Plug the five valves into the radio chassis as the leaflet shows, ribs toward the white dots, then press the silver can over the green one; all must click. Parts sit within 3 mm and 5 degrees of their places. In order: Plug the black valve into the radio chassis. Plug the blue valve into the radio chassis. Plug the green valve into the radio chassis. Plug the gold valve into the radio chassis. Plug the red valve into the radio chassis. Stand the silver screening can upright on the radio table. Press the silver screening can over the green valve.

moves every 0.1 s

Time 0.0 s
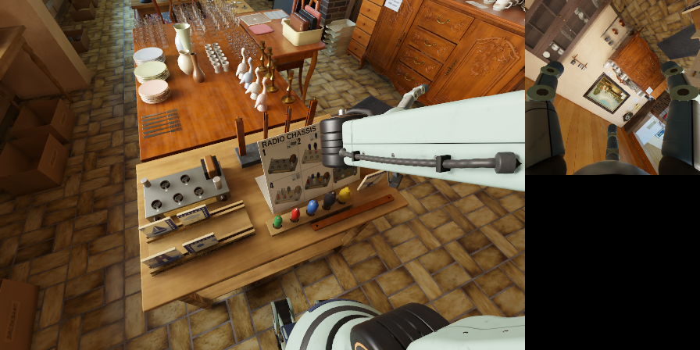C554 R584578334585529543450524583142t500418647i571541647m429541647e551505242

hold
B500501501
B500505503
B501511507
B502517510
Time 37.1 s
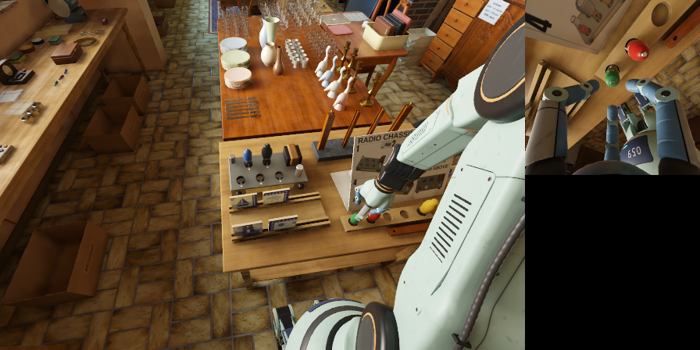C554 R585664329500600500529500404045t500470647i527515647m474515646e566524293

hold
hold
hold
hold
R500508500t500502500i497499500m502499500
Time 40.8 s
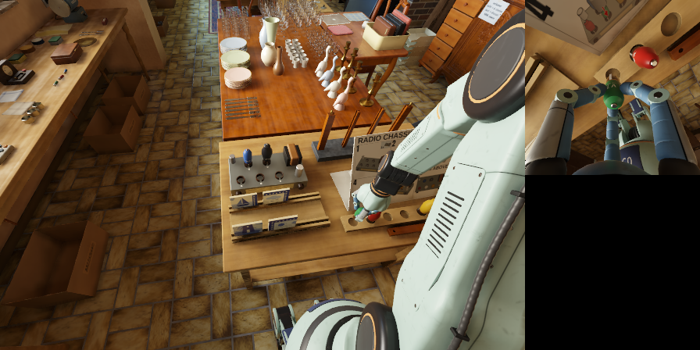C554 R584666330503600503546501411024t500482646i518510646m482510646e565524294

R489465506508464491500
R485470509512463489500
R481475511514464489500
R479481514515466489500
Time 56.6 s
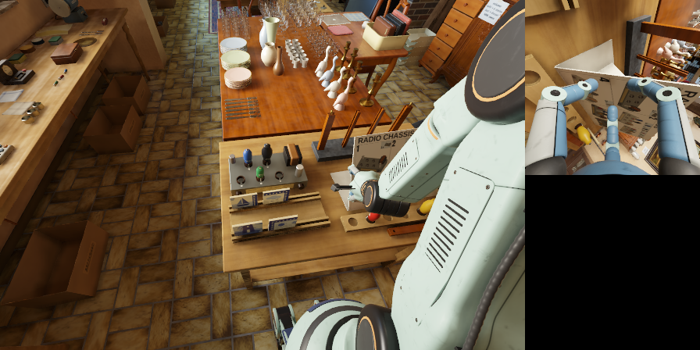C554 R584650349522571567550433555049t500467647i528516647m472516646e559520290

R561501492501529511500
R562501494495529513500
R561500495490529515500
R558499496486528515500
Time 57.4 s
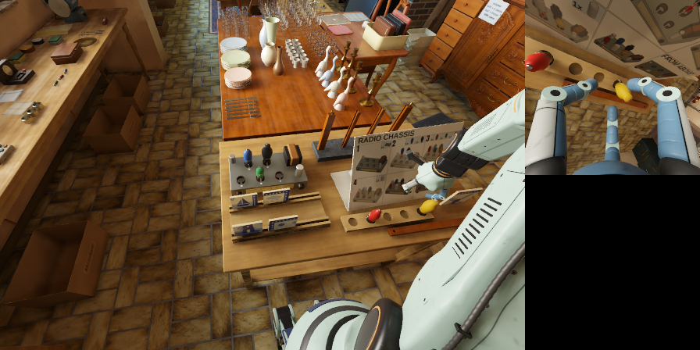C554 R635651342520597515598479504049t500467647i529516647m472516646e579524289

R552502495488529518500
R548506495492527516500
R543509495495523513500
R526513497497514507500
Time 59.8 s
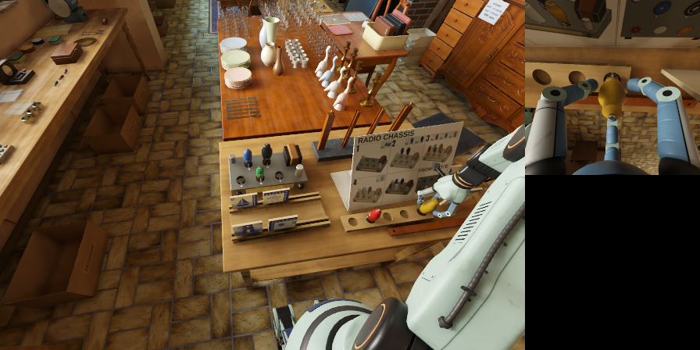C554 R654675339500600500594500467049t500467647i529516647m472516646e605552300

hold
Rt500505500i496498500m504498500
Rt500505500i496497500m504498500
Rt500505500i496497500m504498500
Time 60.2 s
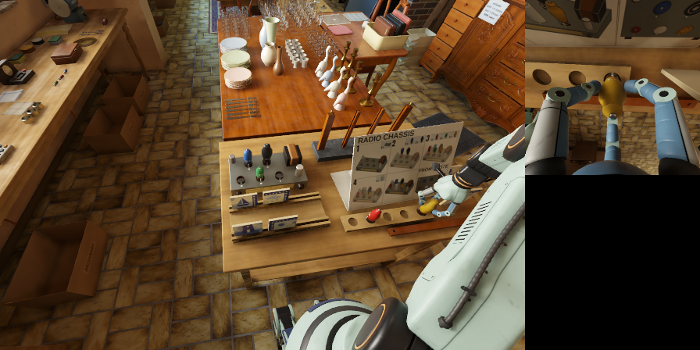C554 R654675339500600500594500467040t500473647i525514647m476514646e605552300

Rt500499500i496497500m499500500
Rt500504498i495497498m505496498
Rt500511495i487493494m514491494
Rt500514495i485492493m517490493
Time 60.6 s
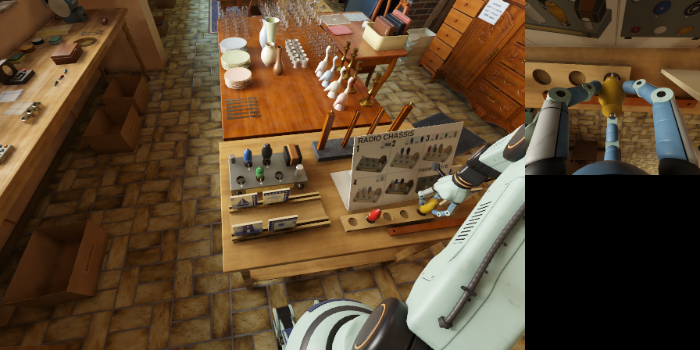C554 R654675339500600500594500467036t500474646i522513646m476513646e605552300

Rm516491493
hold
hold
R500490500500499500500
R499478500500498500500
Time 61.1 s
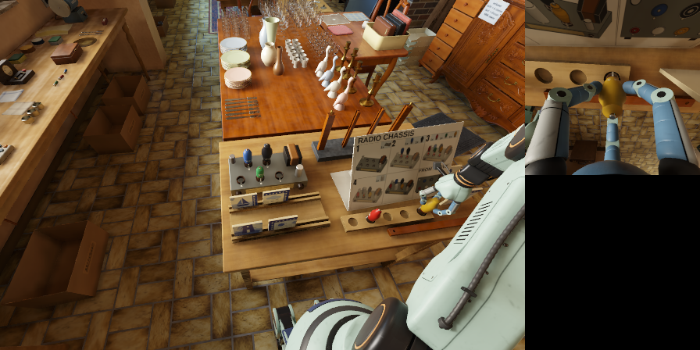C554 R654674339500600500595500467035t500475646i522513646m477514646e604551299

R493467499500494498500
R485461498501487495500
R470462497502476490500t500513495i485491493m516490492
R454467496503468485500
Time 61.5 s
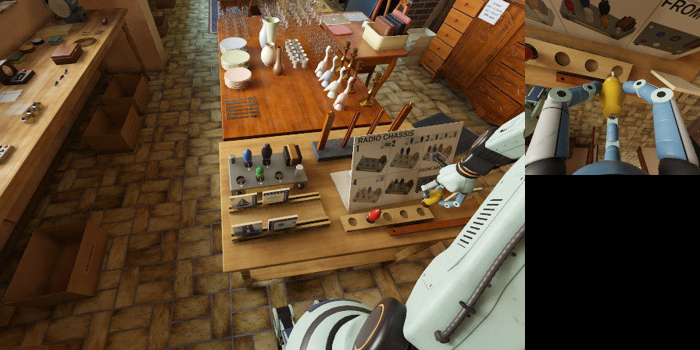C554 R645656339511599504599489494035t500475646i522513646m477514646e593536294

R444474495506466483500t500514494i484490492m517489491
R441481493510467484500t500516493i482489490m519488490
R439487492510466485500t500518492i480488489m521487489
R438490491509466485500
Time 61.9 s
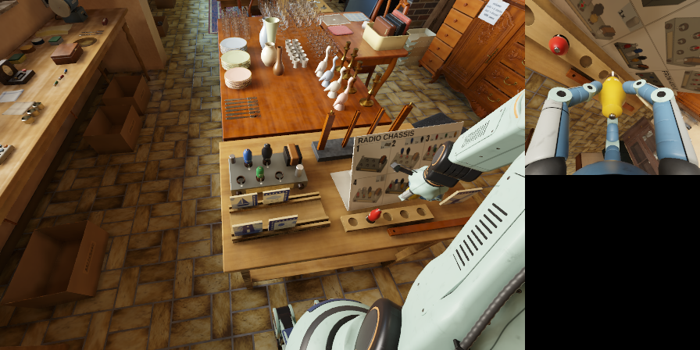C554 R619648337528592528584462540035t500475646i522513646m477513646e572519284

R438494493507465486500
R436497496504464487500
R435499502499463488500
R436500506496462489500
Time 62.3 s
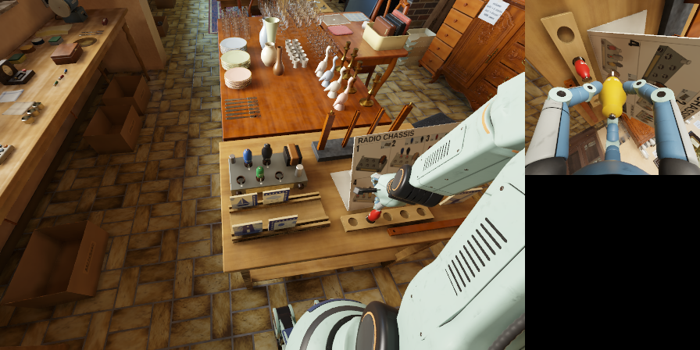C554 R592646337525585546541448575035t500475646i521513646m477513646e560513276

R438501512495460490500
R440501519495459490500
R443501527494461489500
R446500533493462490500
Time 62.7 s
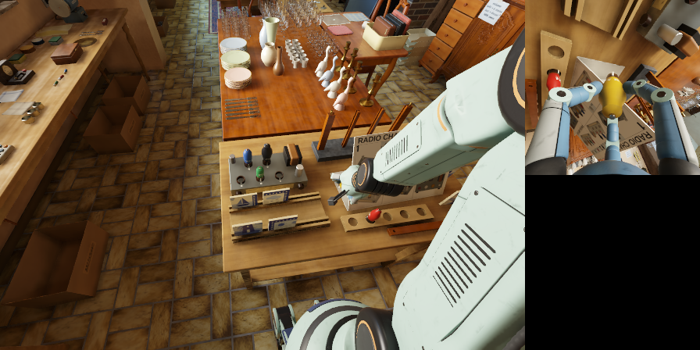C554 R566646346510586549482453586035t500475646i521513646m477513646e553513277

R447500538490464492500
R448500540486465492500
R447499542483466492500
R445499543481468494500
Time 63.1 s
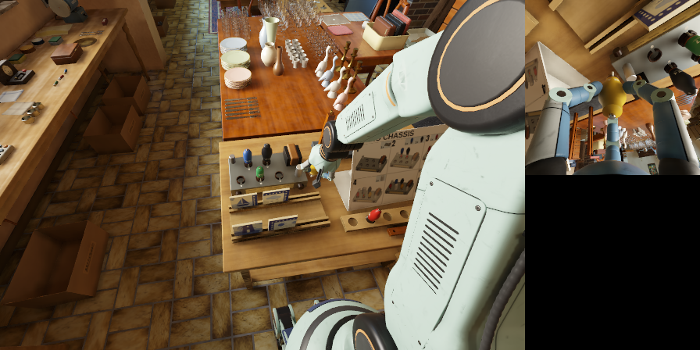C554 R544646363500595531435477572035t500475646i521513646m477513646e547517286

R447499543480470495500
R449500541480472496500
R453500537484475497500t500515494i484489492m518489491
R460501531489478498500t500516493i482488491m520487490
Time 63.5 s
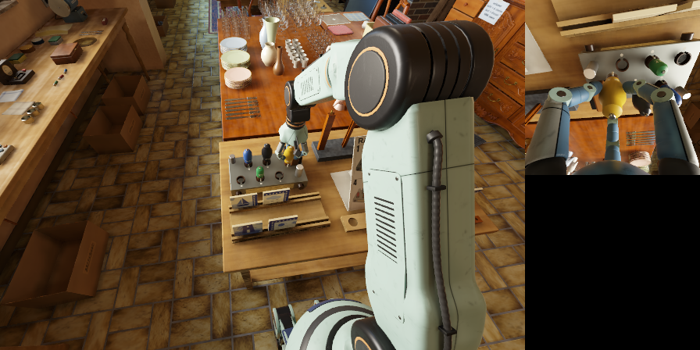C554 R522646379499600504410498543035t500475646i522513646m477513646e538532304

R473504520494485499500t500517493i481487490m521487489
R486508510498492500500t500515494i484489492m517488491
R495506504500497500500t500513495i486491493m515490493
Rt500512495i487491494m514490493
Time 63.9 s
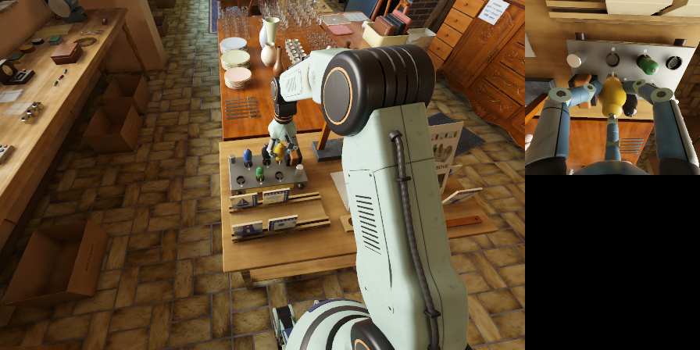C554 R517649384500600500406500533035t500475646i522512646m477513646e534540311

hold
hold
hold
R501507494
R502515488499500500500
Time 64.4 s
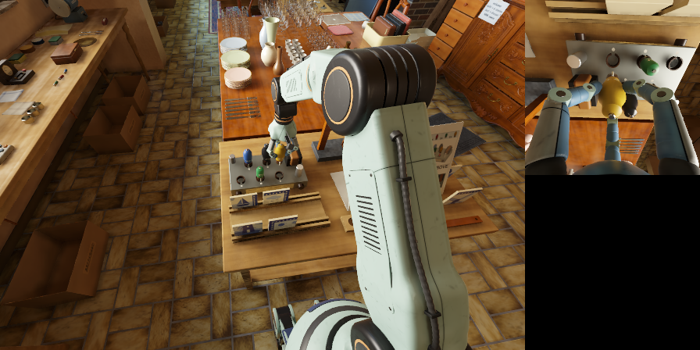C554 R517649383500600500406500533035t500474646i522512646m477513646e534540311

R502520487
R502522490499500499500
R501521494
R500517498
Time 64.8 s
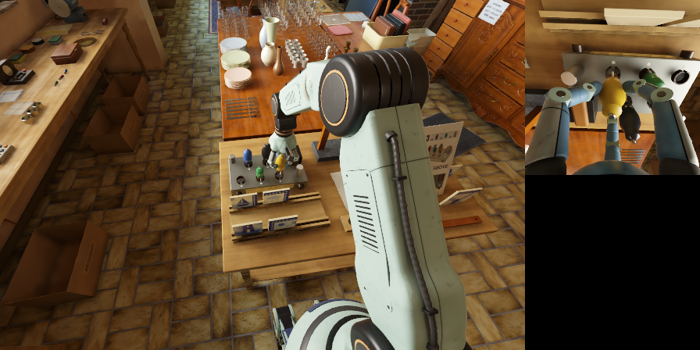C554 R518659378501600498406502533035t500474646i522512646m477513646e533542312

R500512500
R500509500
R500508500
R500508500t500514495i486491493m515490493
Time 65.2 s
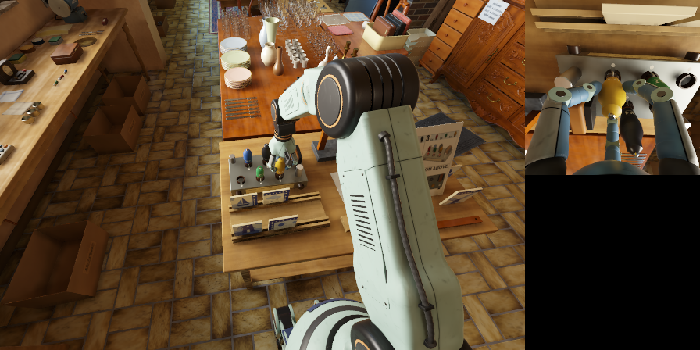C554 R518663378501600498406501533035t500474646i522512646m477513646e533544314

R500507500t500516494i484490492m517489492
Rt500518493i482489491m519487491
Rt500518492i481488490m520487489
Rm520487490
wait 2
R500507500
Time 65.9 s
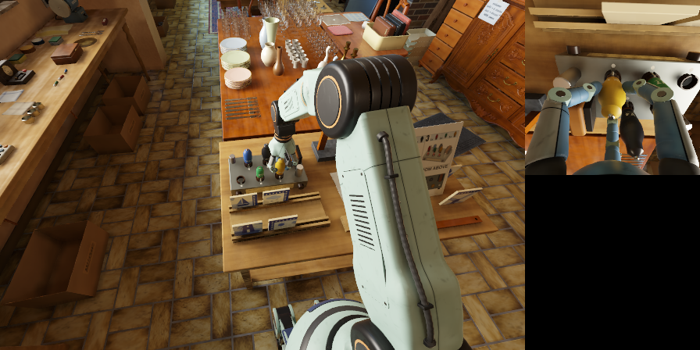C554 R518664378501600498406501533035t500474646i522512645m478513646e533544314

R500510500
R500511499
R499512499t500518493i480489491m521488490
R499509499
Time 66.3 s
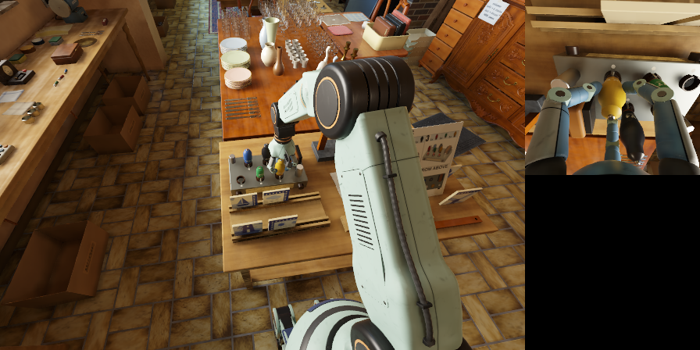C554 R517665378501600499406501533035t500474646i522512645m478513645e532545315

R500510499
hold
R500509500
R500506500
R500503500
R500501499
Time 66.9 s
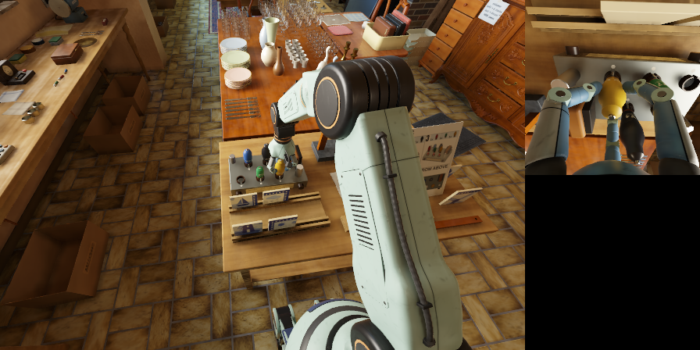C554 R517665378501600499406502533035t500475646i522512645m478513646e532545315

R500499499
R500499500
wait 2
Rt500513495i484491493m516490493
Rt500505498i494497498m506497498
Rt500499500i501500500m499500500
Rt500497500i503501500m497501500
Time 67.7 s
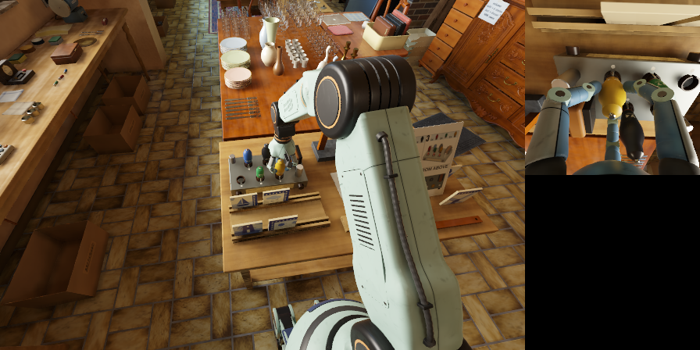C554 R518665378501600498406501533038t500473646i523513646m476514646e533545314

Rt500495500i504502500m496502500
Rt500495500i505503500m495503500
R500501500m497502500
hold
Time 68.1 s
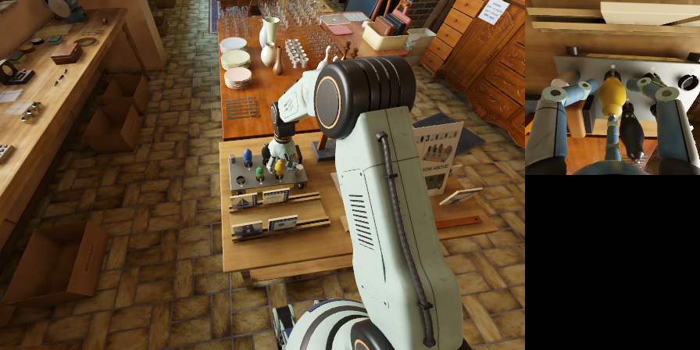C554 R518665378501600498406502533049t500468647i528516646m472517646e533545314

hold
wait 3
R500491499
R500481499
R500471500
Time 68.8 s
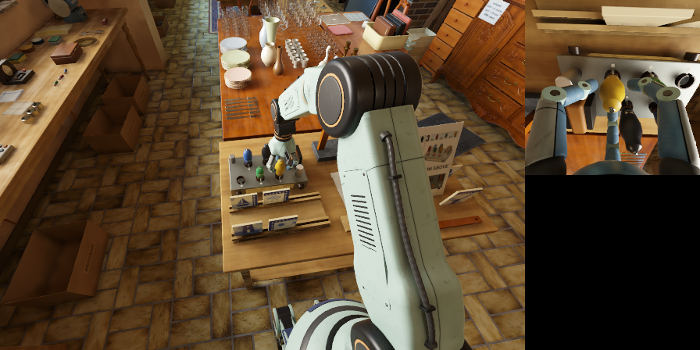C554 R518661378501600498406501533049t500467647i529516646m472517646e533542313

R502467499501501501500
R515476495506508502500
R529489489512516504500
R535497486518520506500
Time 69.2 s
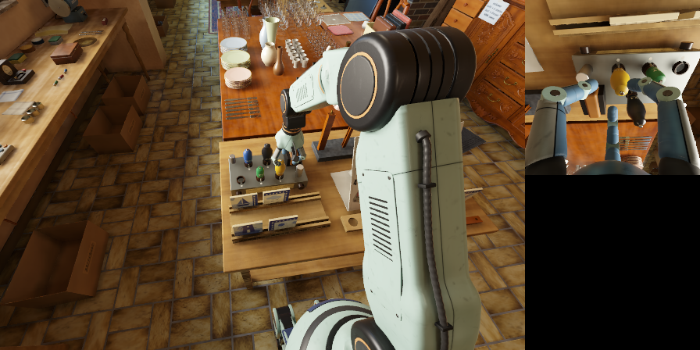C554 R524651376498600508410495544049t500467647i529516646m472517646e538532304

R535499485523520506500
R534501484525519506500
R534502483525519507500
R536502482524520508500
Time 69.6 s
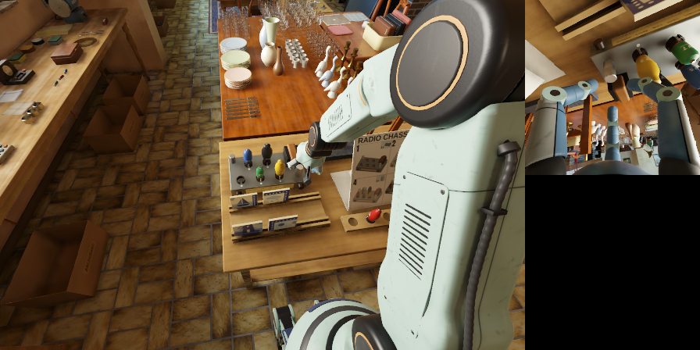C554 R539651370496590544429467562050t500467647i529516646m472517646e545522293

R538501481523522509500
R545501477518527511500
R550501474512530514500
R551500472506532515500
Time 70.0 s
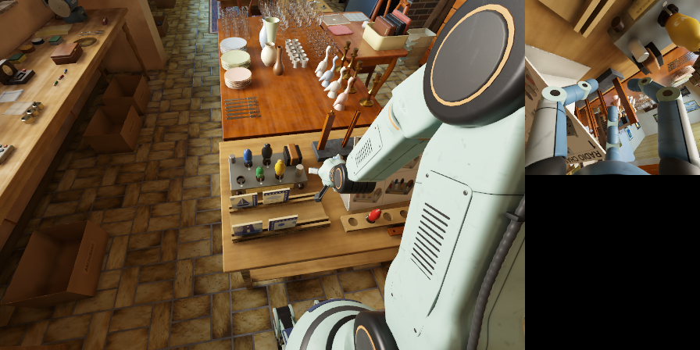C554 R558650360505575566464439571050t500467647i529516646m472517646e551520291

R551500471501533515500
R548500473496532515500
R544500475490531515500
R538500479484528514500
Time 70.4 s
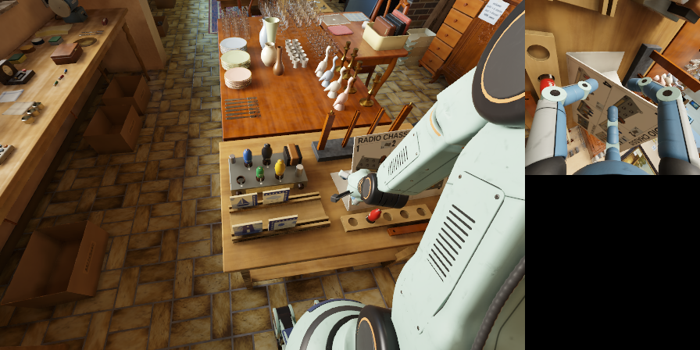C554 R579650347517580557516441579050t500467647i529516646m472517646e558517285

R533500483480525513500
R531500486478524512500
R530502487478523512500
R530504487480526513500
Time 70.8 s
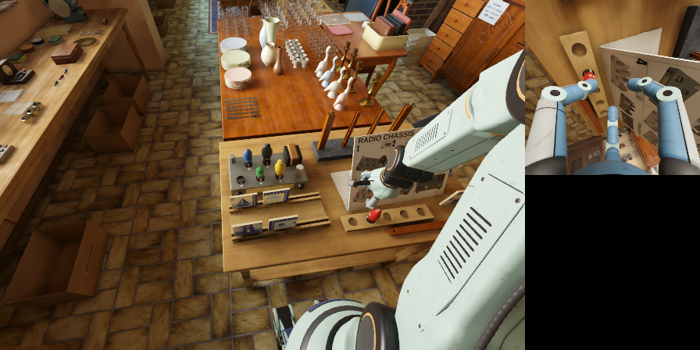C554 R593652338515596524555472579050t500467647i529516646m472517646e562517283

R528507489483529514500
R523513491488528512500
R518518493492524509500
R510518496495515505500
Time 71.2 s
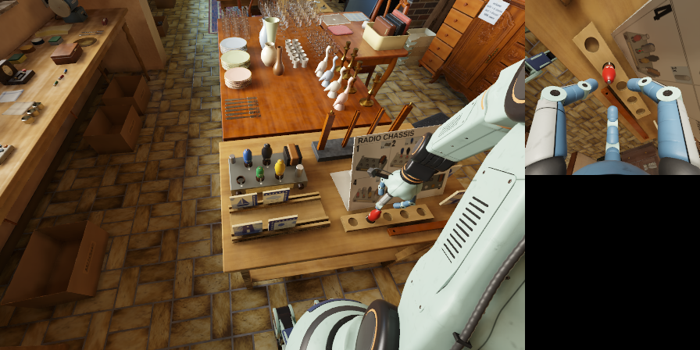C554 R603657333502600501585498552050t500467647i529516646m472517646e572523291

R503515499498505502500
R500509500
hold
hold
